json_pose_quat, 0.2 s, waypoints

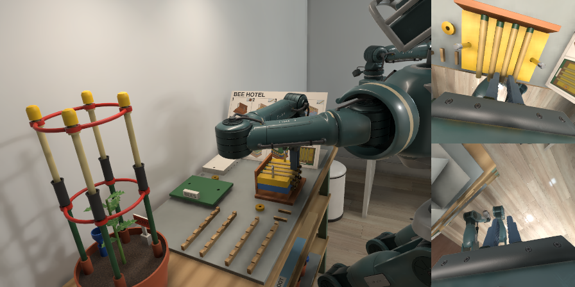R 329 -228 194, 0 1 -100, 3 -100 -1, 18. L 303 206 109, 1 0 -100, 48 -88 1, 18. Base. Camera -340 852 566, 81 -45 -37, -52 -85 -11
{"right": {"position": [0.329, -0.228, 0.194], "rotation": [0.005, -1.000, -0.014, 0.002], "gripper": 0.018}, "left": {"position": [0.303, 0.206, 0.109], "rotation": [0.002, 0.969, 0.247, 0.006], "gripper": 0.018}, "base": [0.000, 0.000, 0.000]}

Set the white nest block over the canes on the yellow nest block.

{"left": {"position": [0.291, 0.205, 0.115], "rotation": [0.015, 0.968, 0.247, -0.048]}}
